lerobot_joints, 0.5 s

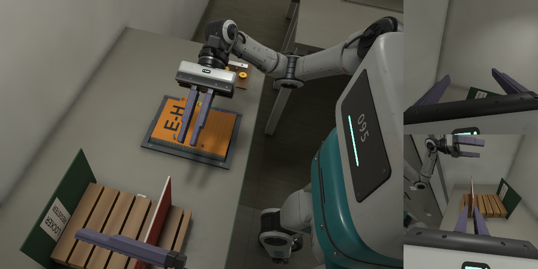R joints 23 31 -11 118 -91 80 -32, 428 -61 176, 15 89 -44, 97 -21 -9, 16. L joints 4 23 12 142 -152 58 33, 523 277 297, 99 -16 -4, -12 -89 44, 128. Torso joints 378. Base. Camera 379 325 735, 3 -59 -81, -99 -14 6
{"right_j1.pos": 22.9, "right_j2.pos": 31.3, "right_j3.pos": -11.1, "right_j4.pos": 117.9, "right_j5.pos": -90.8, "right_j6.pos": 80.2, "right_j7.pos": -32.0, "right_grip.pos": 13, "left_j1.pos": 4.4, "left_j2.pos": 23.0, "left_j3.pos": 12.4, "left_j4.pos": 142.2, "left_j5.pos": -152.3, "left_j6.pos": 58.4, "left_j7.pos": 32.9, "left_grip.pos": 100, "t1.pos": 378.0, "forward.pos": 0.0, "left.pos": 0.0, "turn_left.pos": 0.0}

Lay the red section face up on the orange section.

{"right_j1.pos": 32.2, "right_j2.pos": 22.5, "right_j3.pos": -26.2, "right_j4.pos": 109.9, "right_j5.pos": -102.3, "right_j6.pos": 78.3, "right_j7.pos": -35.3, "right_grip.pos": 13, "left_j1.pos": 4.3, "left_j2.pos": 23.1, "left_j3.pos": 12.4, "left_j4.pos": 142.1, "left_j5.pos": -152.1, "left_j6.pos": 58.3, "left_j7.pos": 32.8, "left_grip.pos": 100, "t1.pos": 378.1, "forward.pos": 0.0, "left.pos": 0.0, "turn_left.pos": 0.0}
